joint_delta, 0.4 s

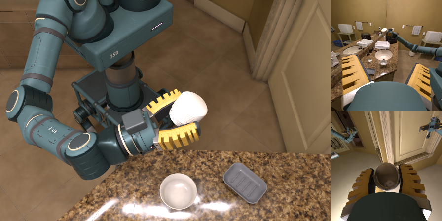R joints 62 94 117 81 147 -54 115, 653 -297 434, 44 86 26, -89 46 -1, 49. L joints 21 19 3 100 65 83 51, 540 196 470, 18 -98 -7, -98 -18 -11, 87. Torso joints 217. Camera 834 -550 890, -39 42 -82, 72 70 2

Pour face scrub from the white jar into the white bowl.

R538690449419464390299490 L501498500501500501499501
